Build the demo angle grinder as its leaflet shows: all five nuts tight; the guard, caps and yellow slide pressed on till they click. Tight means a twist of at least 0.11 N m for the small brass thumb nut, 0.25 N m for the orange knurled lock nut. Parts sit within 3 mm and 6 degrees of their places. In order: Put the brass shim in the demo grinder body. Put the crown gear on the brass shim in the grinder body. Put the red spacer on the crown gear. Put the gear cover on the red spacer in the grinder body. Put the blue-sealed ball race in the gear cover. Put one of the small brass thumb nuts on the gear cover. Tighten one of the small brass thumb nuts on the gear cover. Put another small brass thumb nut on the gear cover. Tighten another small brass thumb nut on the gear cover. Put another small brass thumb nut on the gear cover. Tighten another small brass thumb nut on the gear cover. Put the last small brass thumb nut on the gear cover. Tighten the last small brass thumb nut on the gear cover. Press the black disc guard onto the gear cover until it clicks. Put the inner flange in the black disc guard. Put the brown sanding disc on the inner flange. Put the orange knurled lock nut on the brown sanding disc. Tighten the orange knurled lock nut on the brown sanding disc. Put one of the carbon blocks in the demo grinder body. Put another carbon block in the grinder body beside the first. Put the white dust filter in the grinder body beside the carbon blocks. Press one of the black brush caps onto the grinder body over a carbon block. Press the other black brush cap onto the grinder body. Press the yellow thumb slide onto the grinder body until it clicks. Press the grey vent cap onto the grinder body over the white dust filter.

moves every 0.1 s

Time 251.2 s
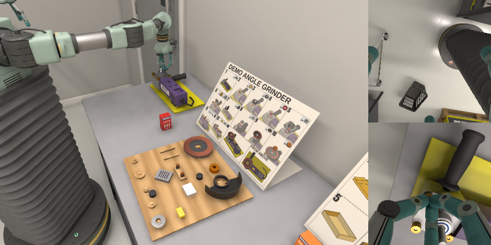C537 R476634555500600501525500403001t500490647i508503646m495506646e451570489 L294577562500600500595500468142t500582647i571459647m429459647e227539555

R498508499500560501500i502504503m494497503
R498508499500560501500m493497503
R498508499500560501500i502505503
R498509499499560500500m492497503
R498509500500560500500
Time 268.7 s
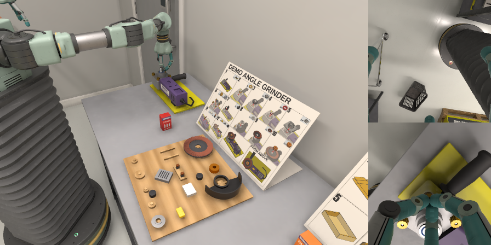C537 R476634556500600500560500420002t500491646i510504647m497507645e450569490 L294577562500600500595500468142t500582647i571459647m429459647e227539554

R498508497500560500500i499501500m494498503
R498507497500560500500m493498504
R498507497500561500500t500498501i498500499m492498504
R498507498500561500500m490498505
R499507498500560500500m489498505
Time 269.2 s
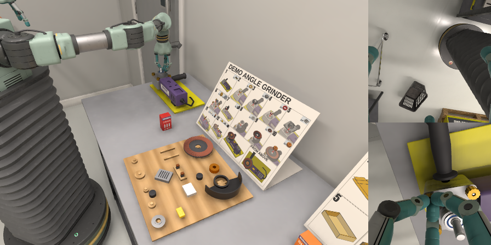C537 R475635555500600501469501405002t500491646i511504647m498507644e451570489 L294577562500600500595500468142t500582647i571459647m429459647e227539554

R498507499500560500500t500498501m487498505
R499507499499560501500m486498505
R499507499499560501500m485498506
R499507499500560500500m484498506
R498508499500557500500t500498501m483497506
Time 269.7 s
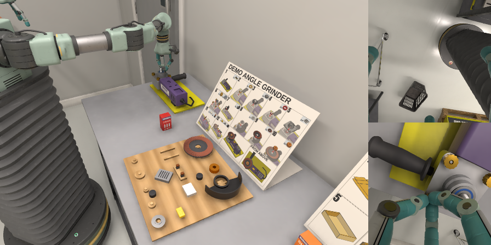C537 R476635555500600500405501470002t500490647i511499646m497506645e451572489 L294577562500600500595500468142t500582647i571459647m429459647e227539555

R497512498500539500500t500501500i498504501m482497506
R495517498500520500500t500502499i499508502m482497506
R495519497i500511502m480497506
R496520497500506499500i499514502m478497507
R497520497500521500500i500516502m476497507
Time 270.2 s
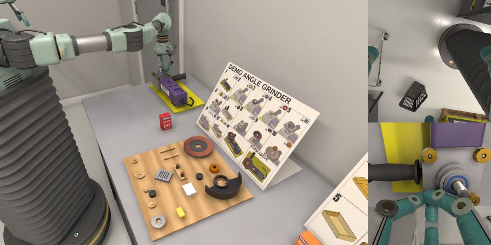C537 R475635555500600499400500504005t500486648i509492645m498505644e450573490 L293577562500600500595500468142t500582647i571459647m429459647e227539555

R497520497501539500500i500518502m475497508
R498520497501551499500i500520502m473498508
R498519497501555499500i500522503m472498509
R498519497500555500500i501524503m471498509e498521498
R498519497500555500500i500526504m470498510e498520498
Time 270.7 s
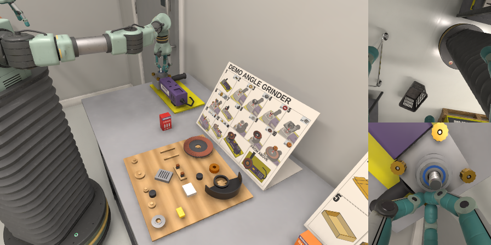C537 R475635555500600500428500569004t500485648i511501645m496503643e450576489 L293577562500600500595500468142t500582647i571459647m429459647e227539555

R500519497500555500500t500506498i498520502m470500510
R502517497499552500500t500508497i499499501m470502511
R503510497499536500500t500510496i499490499m470503511
R503502497498518501500t500511496i499489499m469504512
R502493497t500510496i499492499
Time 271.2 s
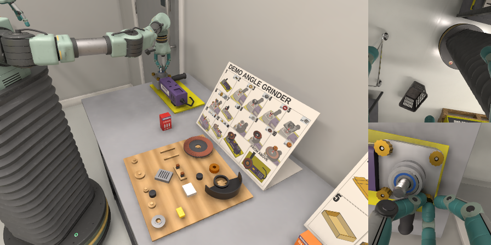C537 R474635556500600501484499599004t500489647i508509647m494501645e450578489 L293577562500600500595500468142t500582647i571459647m429459647e227539555

R504488497m470506509
R503490497t500500499i500498500m475504505
R500491498t500497501m512501496
Rm523498494
Rt500498501m522499494
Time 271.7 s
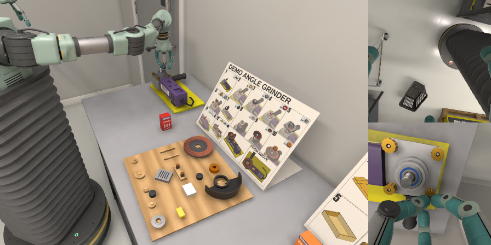C537 R475631555500600500486500599011t500492646i508505647m479504651e451575489 L294577562500600500595500468142t500582647i571459647m429459647e227538555

Rm513500496
hold
Rm503501499
hold
R499499499
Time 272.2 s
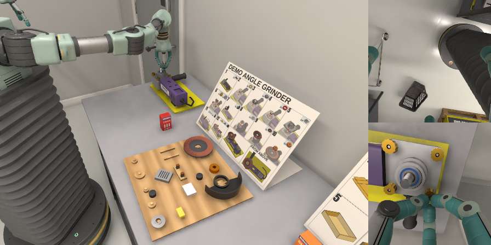C537 R475631555500600500486500599003t500491646i508505647m492505647e450575489 L294577562500600500595500468142t500582647i571459647m429459647e227538555

hold
hold
R498499499500481500500t500496500i504502500m496502500
R498499499500462500500t500495500
R499498499500449500500
R499498499501447500500t500503500i498498500m502499500
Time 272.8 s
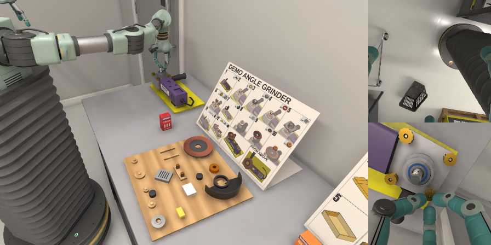C537 R475631555500600499450500586011t500486646i512507647m488506647e450574489 L294577562500600500595500468142t500582647i571459647m429459647e227538555

R499498499501447500500t500506498i493496496m508496496
R499499498500447500500t500502500i497498500m503498500
R499498498500447500500t500504498i494496497m507496497
R498499499500450500500t500510495i487493492m513493492
R498505499500466500500t500501500i498499499m502499499
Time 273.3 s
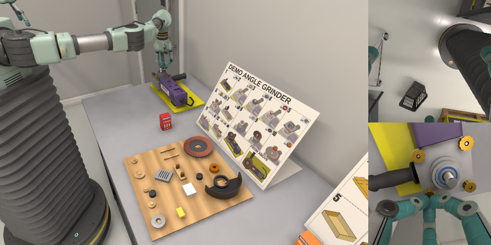C537 R475631555500600500402500519000t500492645i506503645m494503645e451572489 L294577562500600500595500468142t500582647i571459647m429459647e227538555

R498512499500484500500t500505497i492496495m508496495
R498515498500496500500t500499500i500501500m501500500
R498514498t500504498i494497497m506497497
R498513497t500507497i490495494m510494494
R498516497t500508496i488494493m512494493
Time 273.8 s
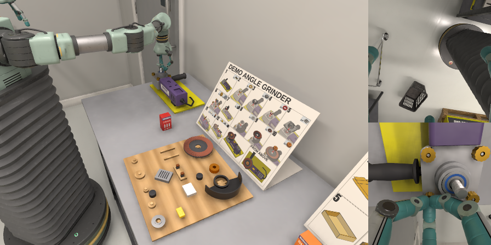C537 R475635555500600501400500504000t500492645i506503644m494503645e451573489 L293576562500600500595500468142t500582647i571459647m429459647e227538555

R498519497t500509496
R498521497499503501500i488494493m513493493
R498521497498519501500t500510496i487493492m514493492
R498521497498538501500t500510495
R498521497498550502500
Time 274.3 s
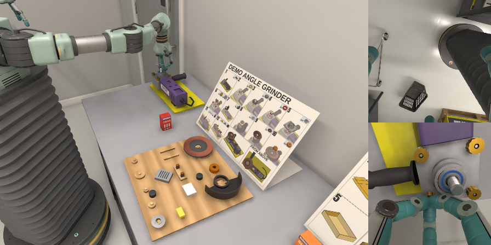C537 R475635556502600501403501526000t500492644i506502644m495503644e450574489 L293577562500600500595500468142t500582647i571459647m429459647e227539555

R498521496499554502500
R498521496499555502500i486494492m513492492
R498521496499555502500t500511495i485493491m514492491
R497520496499555502500m514492490
R497520496499551502500t500511495i484493490m515491490
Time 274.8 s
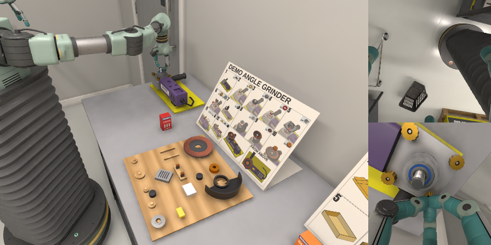C537 R475635556502600502457499590000t500493643i506501644m496503644e450576489 L293577562500600500595500468142t500582647i571459647m429459647e227539555

R497520497499536502500
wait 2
Rt500511495
hold
R497519497
R498512498
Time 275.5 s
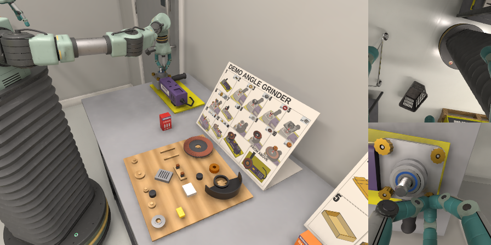C537 R475635555501600502486499599000t500493643i506502644m496503644e450577489 L293577562500600500595500468142t500582647i571459647m429459647e227539555

R498503499
R498494499
R498487498t500510495m514491490
R499485498t500510495i486493491m514492491
Rt500508496i487494493m512493492
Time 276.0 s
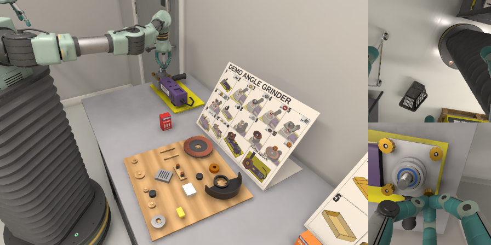C537 R475632556500600500487500599000t500493645i506502644m495503645e451575489 L294577562500600500595500468142t500582647i571459647m429459647e227538555

Rt500507496i489495493m511494493
R498498498t500506497i490495494m510494494
Ri491496495m509495495
Rt500505497m508495495
R499499499500497500500t500505498i492497496m507496496
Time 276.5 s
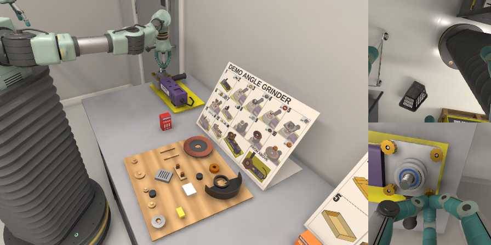C537 R475631555500600500487500599000t500492645i507503645m495503645e451575488 L294577562500600500595500468142t500582647i571459647m429459647e227538555

R499498499500481500500t500502499i495498498m504497497
R499498499500463500500t500498501i501502500m498501500
R499498499500451500500t500495501i505504501m494503501
R498499499500447500500t500498501i501502501m498501501
R498499499500446500500t500503499i496498499m504498499
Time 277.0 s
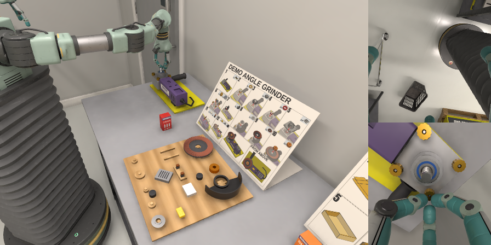C537 R475631555500600500429500571006t500489646i509505646m491505646e451573489 L294577562500600500595500468142t500582647i571459647m429459647e227538555

R499498498500446500500t500502501i499499501m501500501
R499498498500446500500t500504498i495497497m505497497
R499500498500450500500t500500501i501501501m499501501
R499506499500466500500
R499512499i501501501
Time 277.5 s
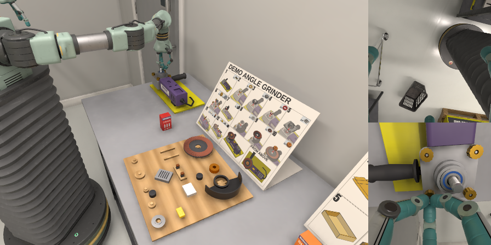C537 R475633555500600500400500506002t500491647i508505647m492505647e451571488 L294577562500600500595500468142t500582647i571459647m429459647e227538555

R498515499
R498513499
R499515498
R500518497
R500520497499500500500t500500499
